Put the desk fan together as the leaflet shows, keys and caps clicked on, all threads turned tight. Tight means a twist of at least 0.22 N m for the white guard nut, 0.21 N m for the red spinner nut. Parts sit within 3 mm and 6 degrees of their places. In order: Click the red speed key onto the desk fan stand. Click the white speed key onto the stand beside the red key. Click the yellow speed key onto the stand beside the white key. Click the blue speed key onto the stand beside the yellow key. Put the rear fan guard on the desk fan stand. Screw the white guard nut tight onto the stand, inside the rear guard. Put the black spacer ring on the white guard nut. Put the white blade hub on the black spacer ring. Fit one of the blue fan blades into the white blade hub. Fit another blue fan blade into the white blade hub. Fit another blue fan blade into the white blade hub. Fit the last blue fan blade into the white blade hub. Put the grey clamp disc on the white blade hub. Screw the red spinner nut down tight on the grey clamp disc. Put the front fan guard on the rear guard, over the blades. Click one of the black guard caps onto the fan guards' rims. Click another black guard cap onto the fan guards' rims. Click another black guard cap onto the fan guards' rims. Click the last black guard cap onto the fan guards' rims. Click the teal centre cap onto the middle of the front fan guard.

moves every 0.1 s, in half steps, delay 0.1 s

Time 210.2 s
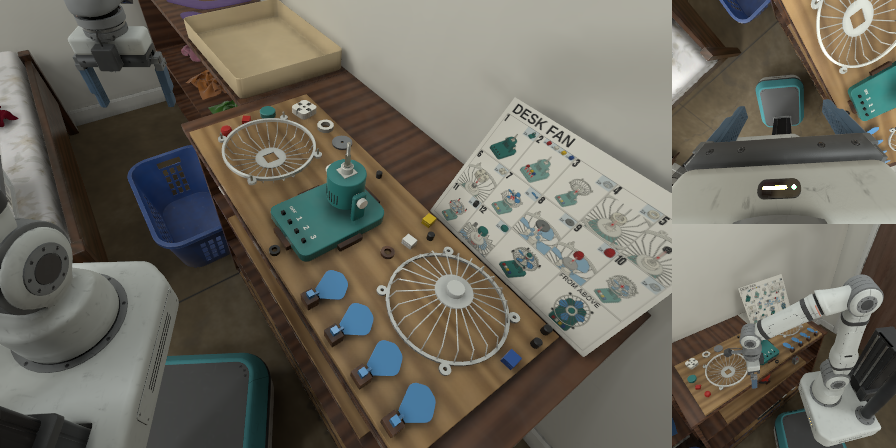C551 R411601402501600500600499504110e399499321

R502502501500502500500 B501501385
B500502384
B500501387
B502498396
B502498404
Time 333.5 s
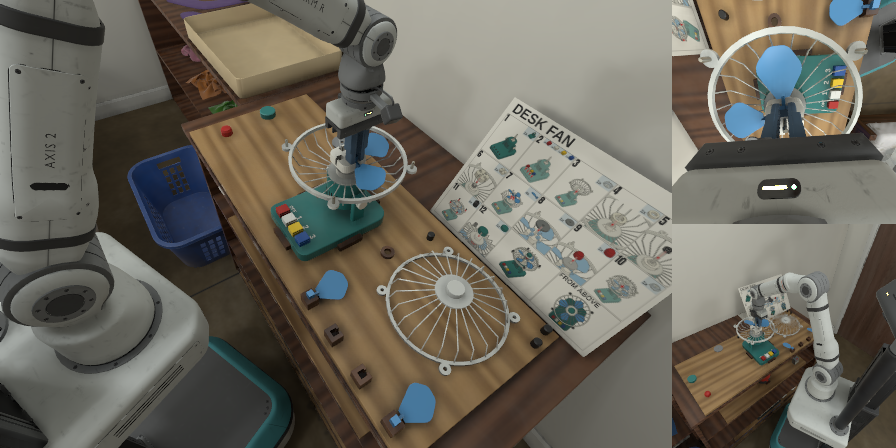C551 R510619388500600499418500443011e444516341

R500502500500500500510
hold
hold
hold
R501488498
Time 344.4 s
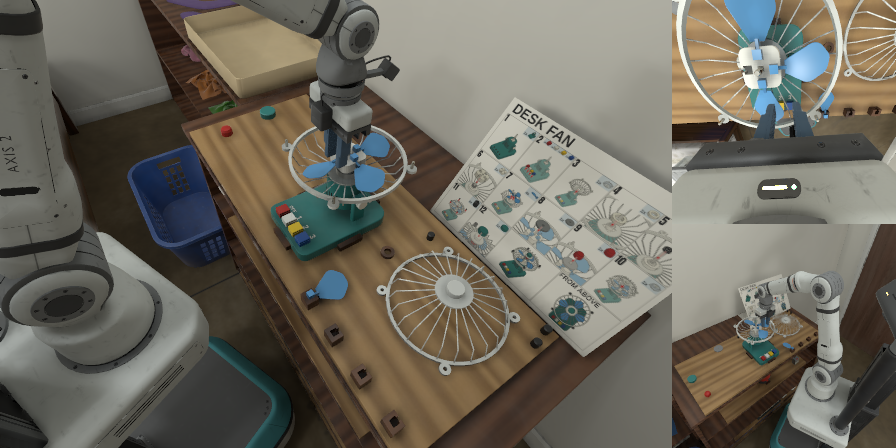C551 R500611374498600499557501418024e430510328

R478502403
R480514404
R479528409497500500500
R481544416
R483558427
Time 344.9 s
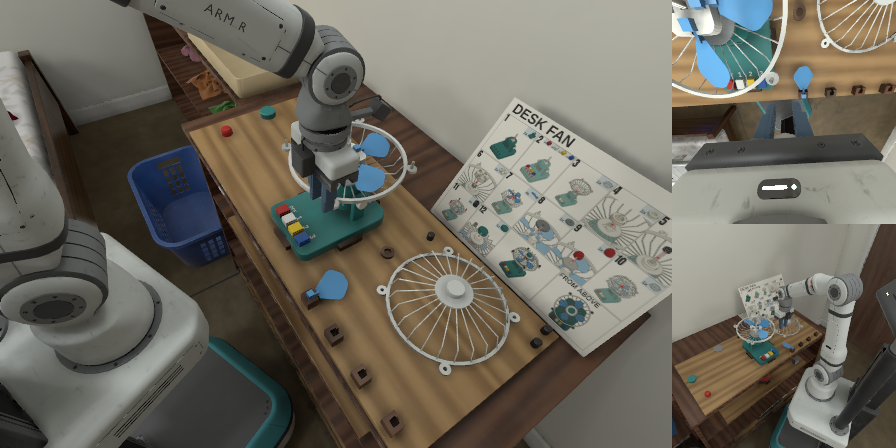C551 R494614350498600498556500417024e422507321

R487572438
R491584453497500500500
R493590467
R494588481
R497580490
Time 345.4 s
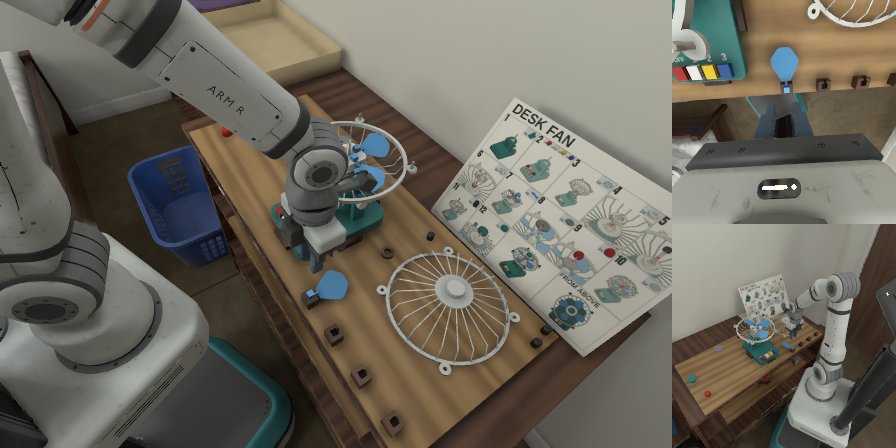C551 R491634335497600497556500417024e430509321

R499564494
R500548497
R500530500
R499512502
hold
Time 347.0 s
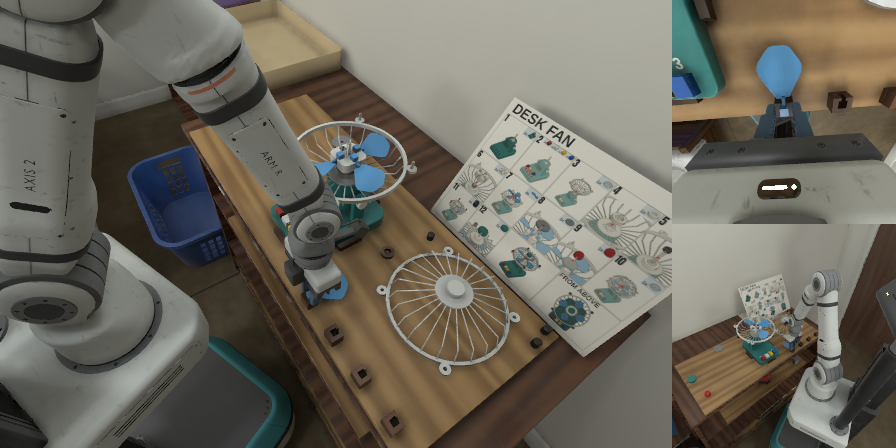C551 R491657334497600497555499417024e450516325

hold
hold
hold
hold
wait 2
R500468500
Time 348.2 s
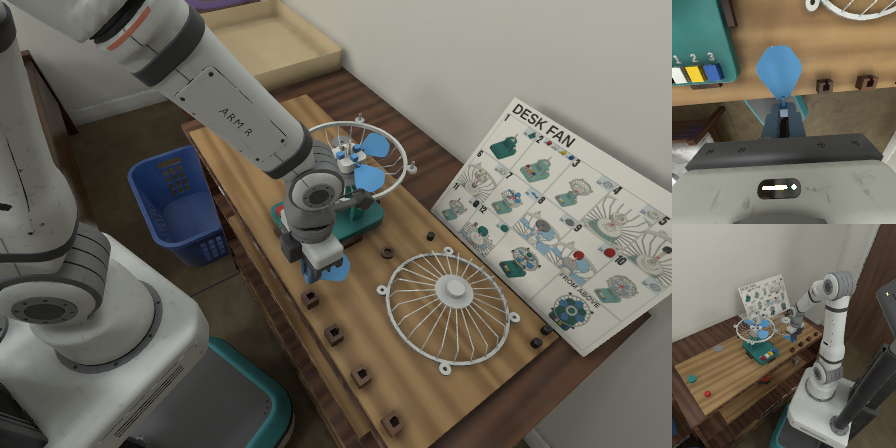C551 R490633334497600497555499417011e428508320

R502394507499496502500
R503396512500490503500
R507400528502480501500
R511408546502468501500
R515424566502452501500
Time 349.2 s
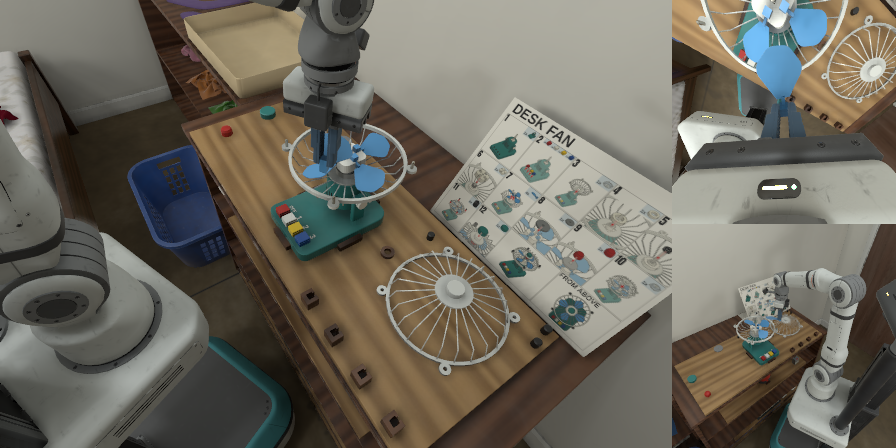C551 R497595361498600497596502471011e419507321

R520512596506430499500
R520520596506432499500
R521524591504434501500
R520528586503438500500
R517528570504450498500
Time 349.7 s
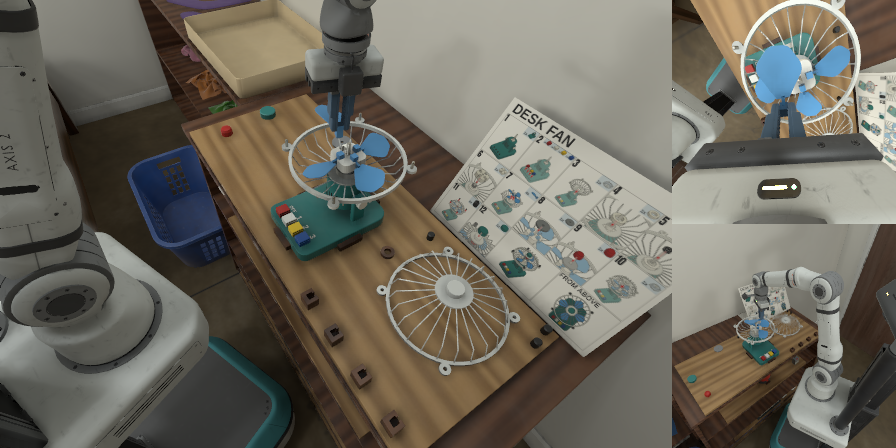C551 R503600389498600499592503540011e435512336

R511528551504464498500
R507536528503480500500
R504546508
R500546500500498500500
R500540500
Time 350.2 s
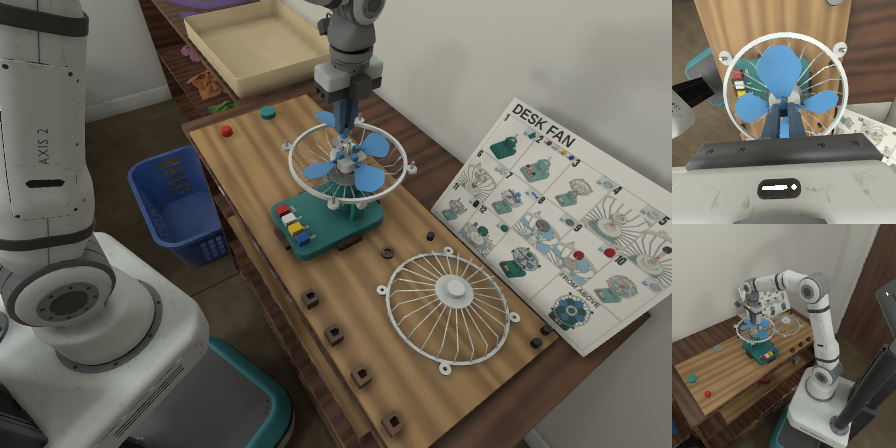C551 R505610397498600500583501556011e440515341

R500524500
hold
hold
hold
R500504500500500497500
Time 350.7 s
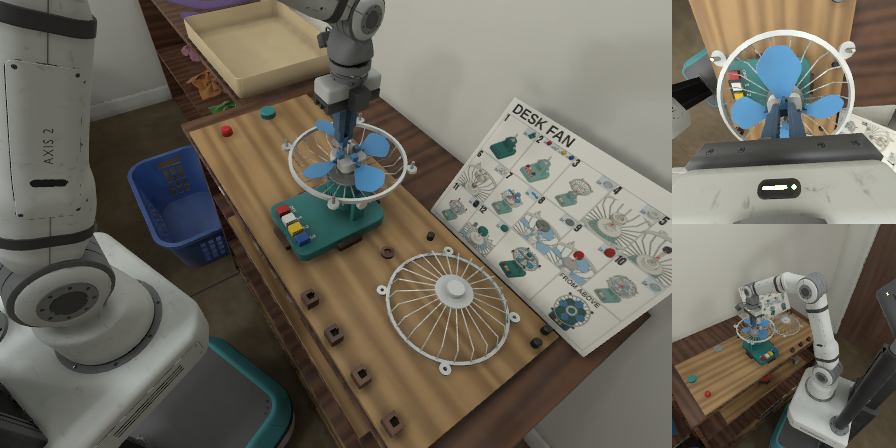C551 R505614397498600500583501556011e441516343

R500506500498500496500
R498510499
R498514499
R500518500
R500520500
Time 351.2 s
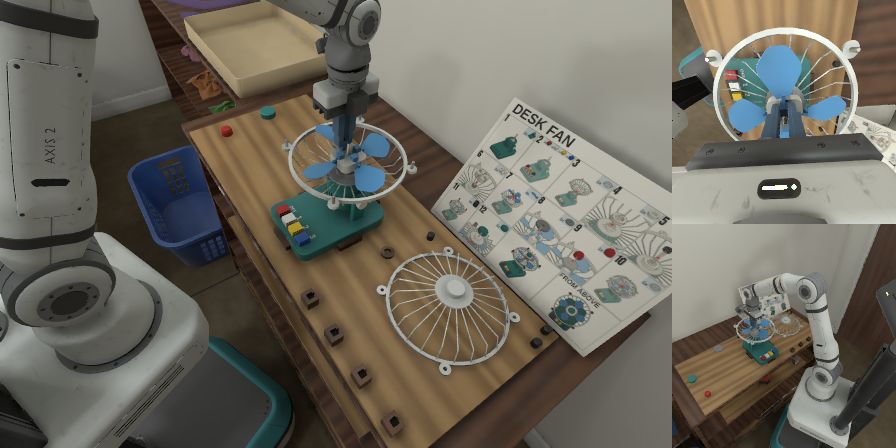C551 R505617397500600499583501556011e442516344

R500516500
R500508500
hold
hold
R500502500500502500510
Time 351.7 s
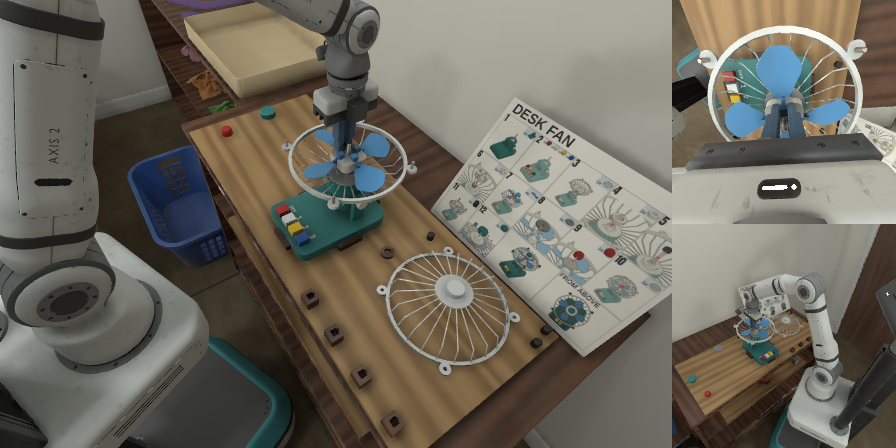C551 R505619397500600499583500556011e442517344

hold
hold
hold
R499490502
R501476506500498500500
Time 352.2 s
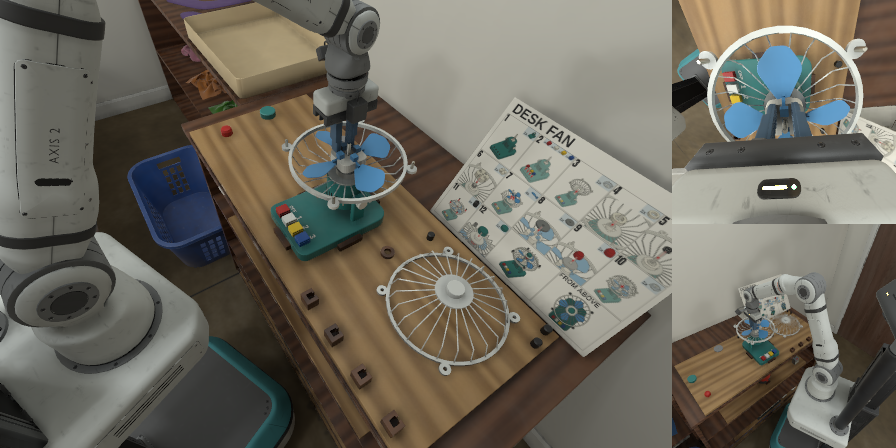C551 R505619397500600499583501555021e442517344

R502468521500496500540
R502470544500492500540
R503478570500488500540
R505484589500484500540
R505494599500482500534
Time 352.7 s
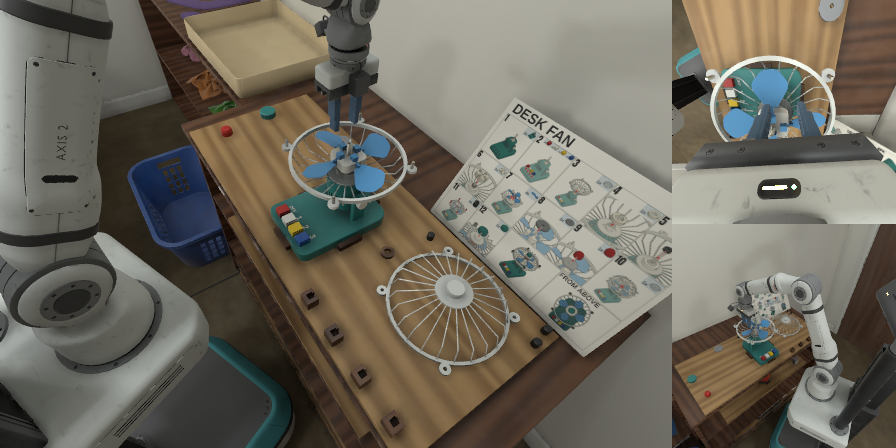C551 R505612409500600499579500561041e443518348

R504502604500482500500
R504514601503484500500
R504526598503484500500
R503540592501484498500
R503554585500486500500
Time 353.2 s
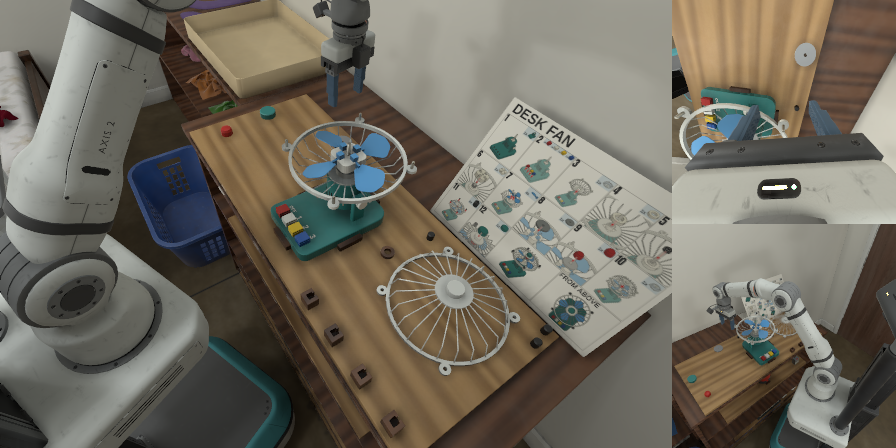C551 R507617439501600499567500574071e450533369

R503570572502488501500
R504582558503490500500
R502590544501492498500
R501596528501494498500
R504596515
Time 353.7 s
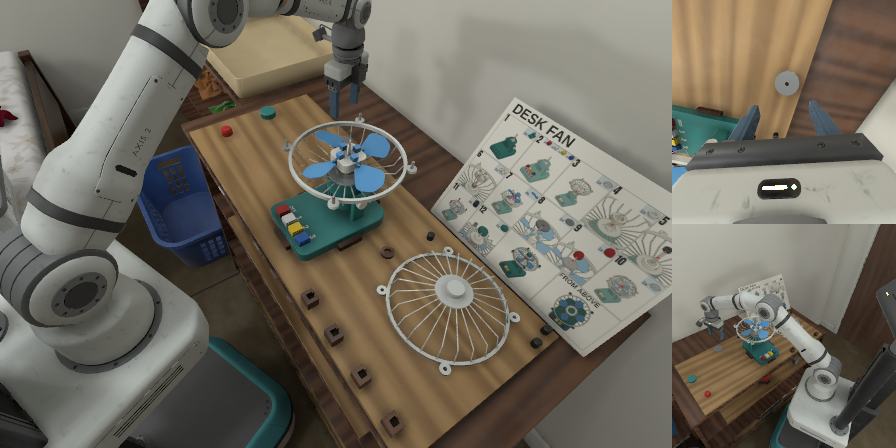C551 R507640454501600499560500580071e456550383

R501588506
R499570502
R498552499
R500530500
R500514500
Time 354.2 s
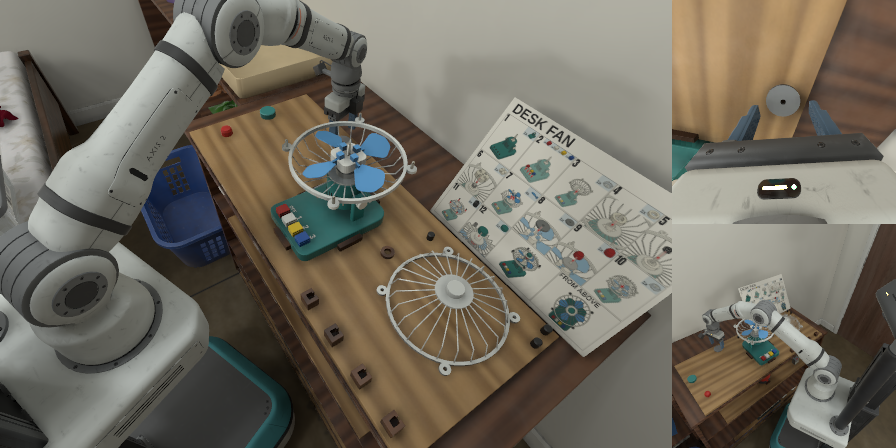C551 R507657454501600499560500580071e458557386

R500502500
hold
hold
hold
R498512499
R498526499
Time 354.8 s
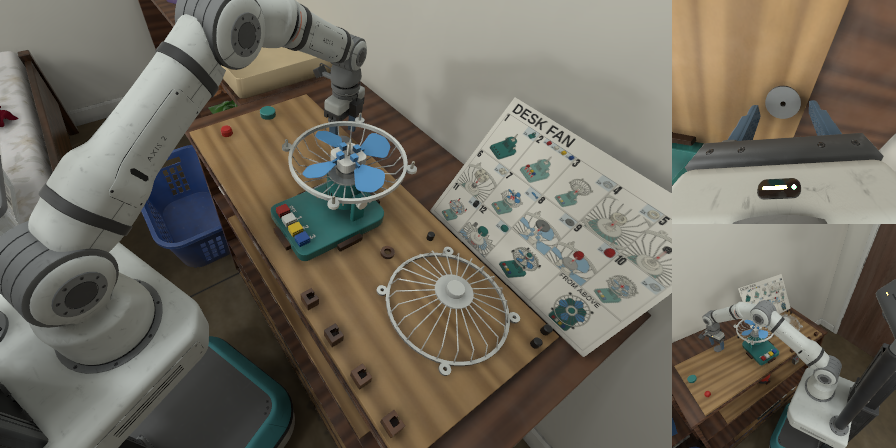C551 R507658454501600500560500580071e458558387

R498526499
R498518499
R498508499
hold
R500500500500500500460
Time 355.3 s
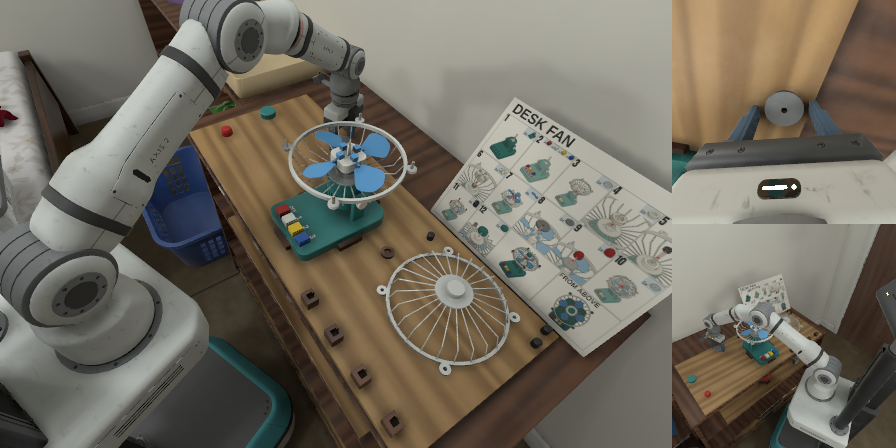C551 R507663454501600500560500580071e459560388

R500500500500500500460
R500500500500500500460
R500498500500500500460
R500498500500500500490
R500500500500500500490
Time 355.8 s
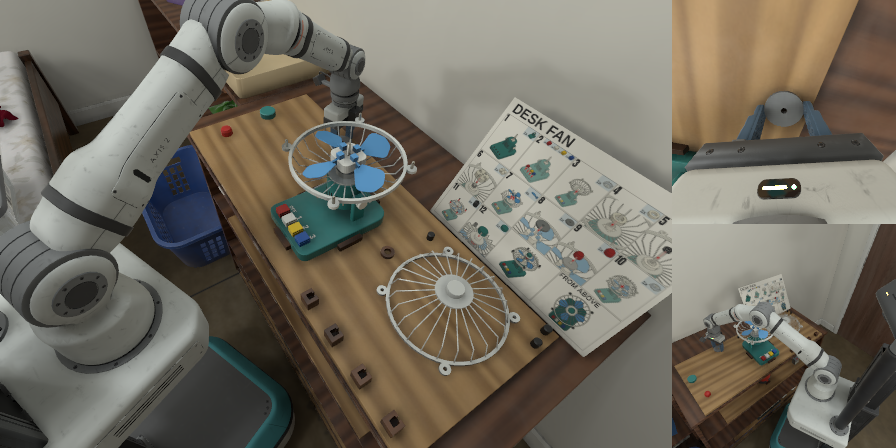C551 R507663454501600500560500580054e459560388

R501500498500500500490
hold
hold
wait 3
R498468499
R498434499
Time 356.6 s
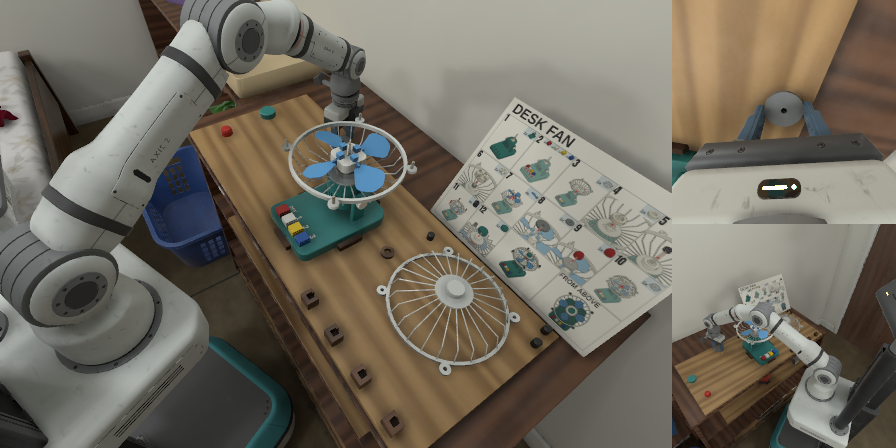C551 R507662454501600499560500580054e459560388

R498410499
R498400499
R500394493
R502394481500498500500
R501400466500496500500
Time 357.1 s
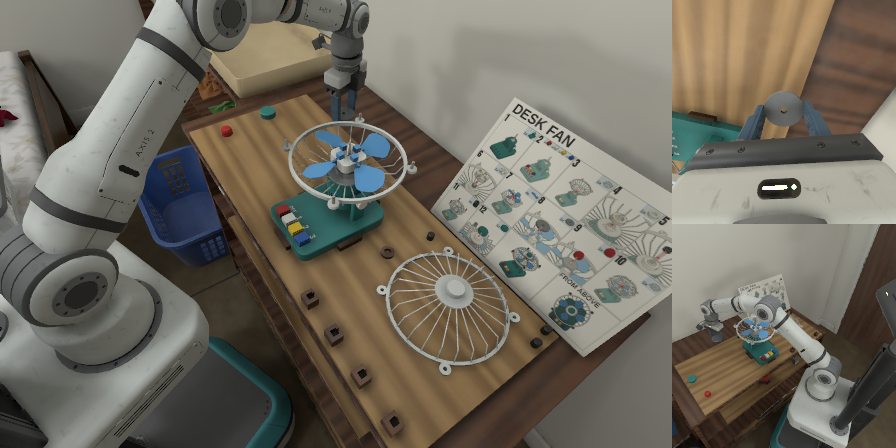C551 R507633452501600500559499581054e455546380

R500408450
R499418434499496502500
R501428423499494502500
R502444411500494500500
R501456403500494500500
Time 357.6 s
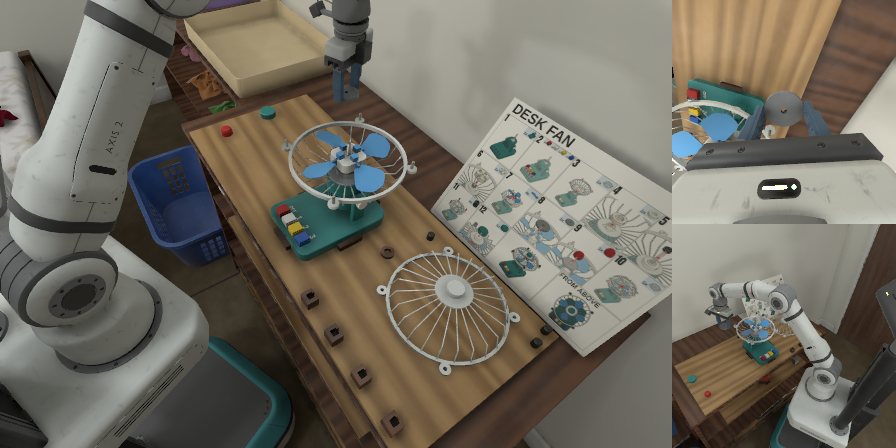C551 R507614436501600500556499583054e450533368

R500468397498492499500
R500480397497492500500
R501492396499492502500
R503498397499492502500
R502504408498494499500
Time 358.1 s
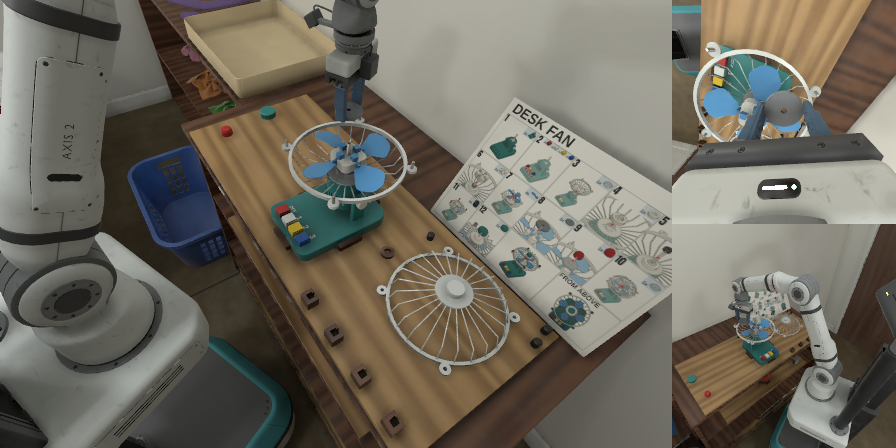C551 R507608408501600500550500587054e444519350

R499508424498496499500
R500514447500496500500
R501516468
R500510487
R500502497
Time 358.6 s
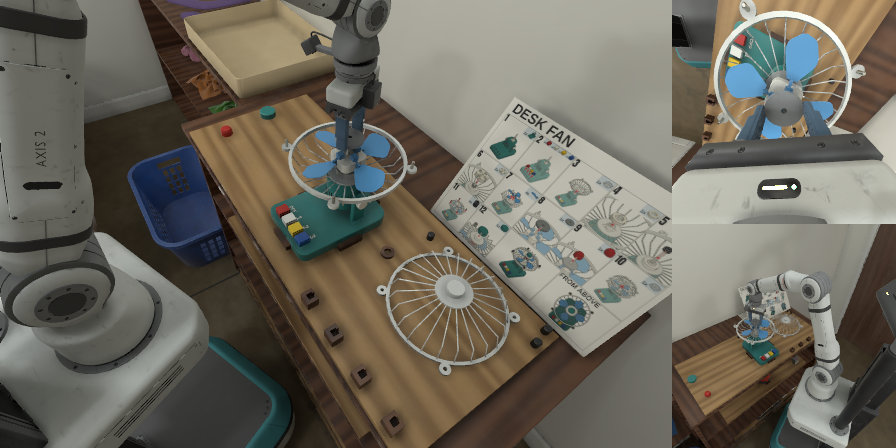C551 R507611392501600500547500588054e440515340

hold
R500500500
hold
R500502500
R500504500
R500510500
R500514500
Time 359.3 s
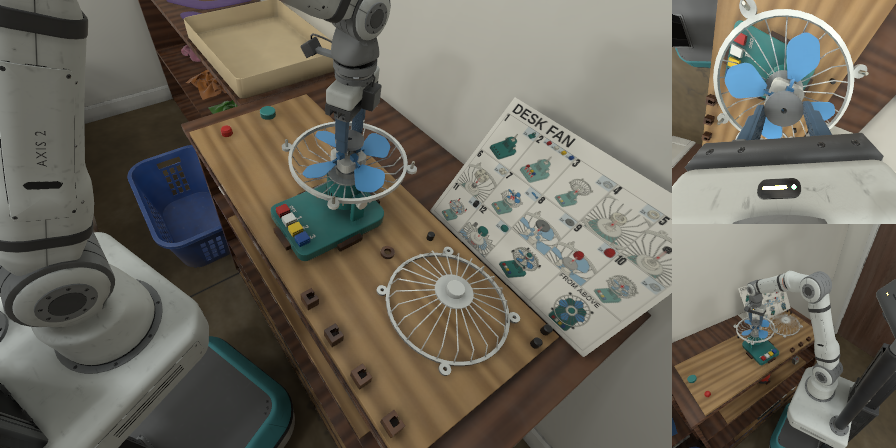C551 R507612392501600500547500588054e440515340

R500520500
R500522500
R500518500
hold
R498502499
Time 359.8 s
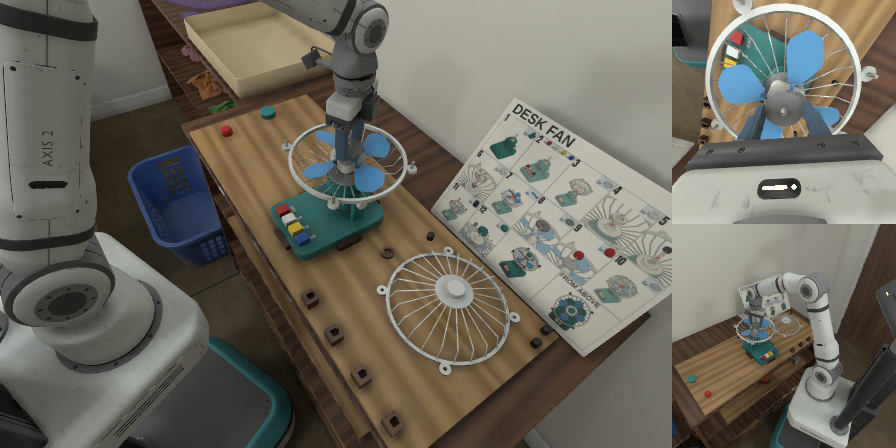C551 R507617392501600500547500588054e442516342

hold
hold
hold
R500502500500500500516
hold
hold
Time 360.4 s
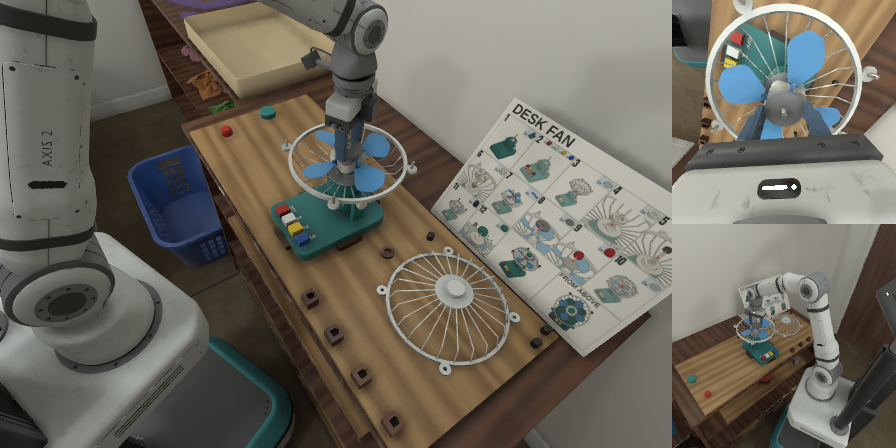C551 R507617392501600500547500588054e442516341

hold
hold
hold
R500498500
hold
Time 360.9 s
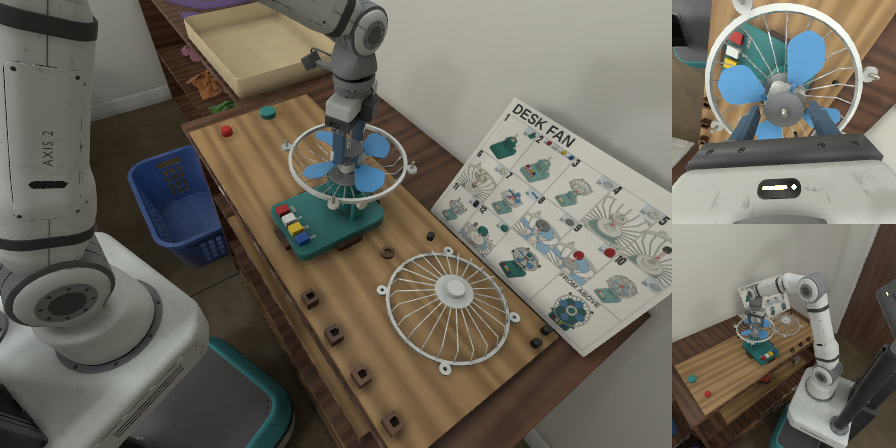C551 R507617392501600500547500588070e442516342

R499490502
R498472503
R486464512500500500475
R467470527
R446482545
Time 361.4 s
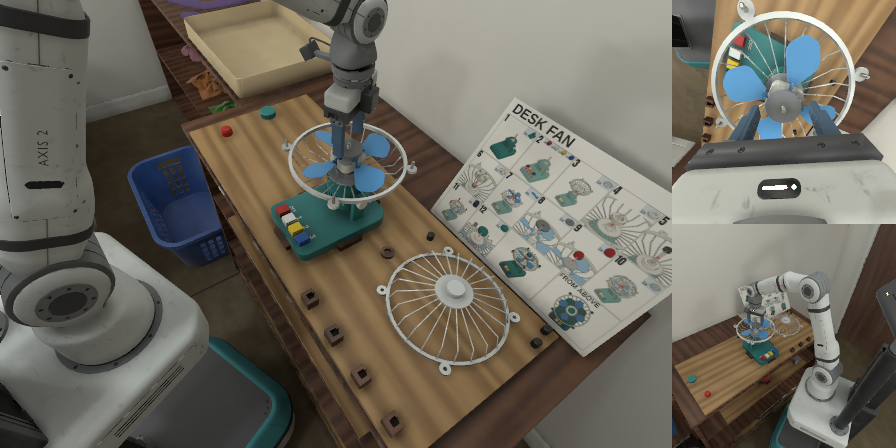C551 R506612393501600500547500588070e440515341

R433492559
R425500566
R422506567
R422510567
R422514567500502500500
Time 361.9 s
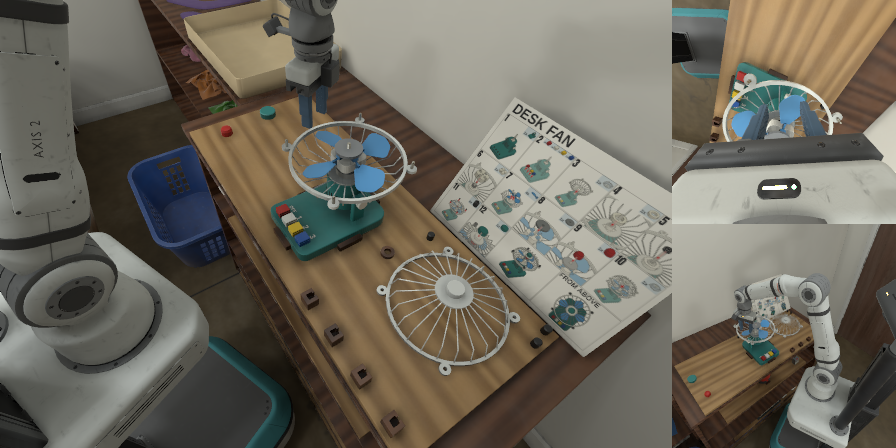C551 R486611411502600500547500588045e432514346

R422518567
R423520565
R425524563
R425526563
R425530566
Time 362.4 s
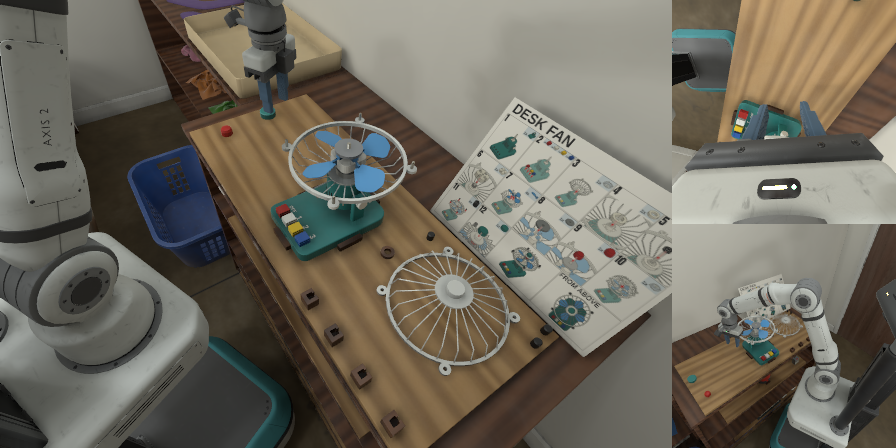C551 R467616427502600499548500588045e428516354

R426534565500502503500
R427536563
R429540561
R430544560
R431550558
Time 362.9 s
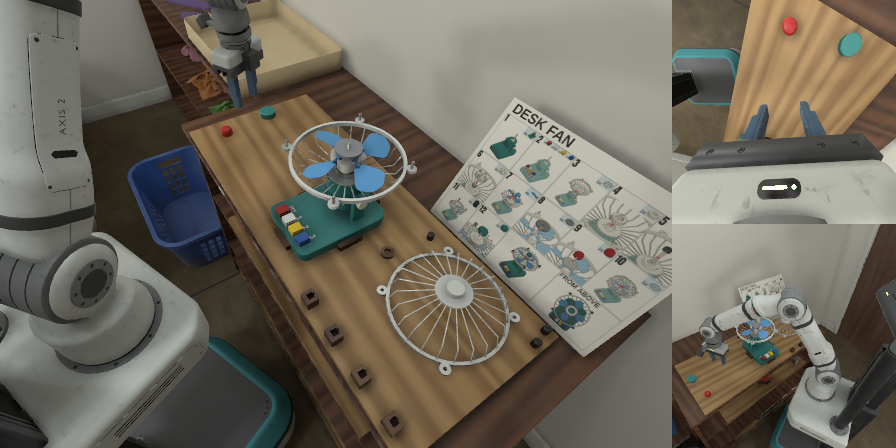C551 R445627447501600499548500588045e422524370

R436558555
R441566551
R451570541
R464572531
R478564519
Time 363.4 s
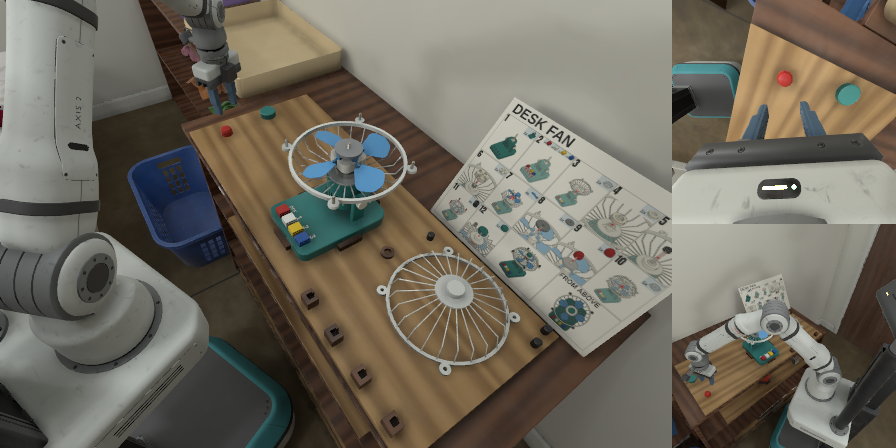C551 R430642459501600499548500588045e418533382

R488550509
R496530502
R500512500
R500502500
hold
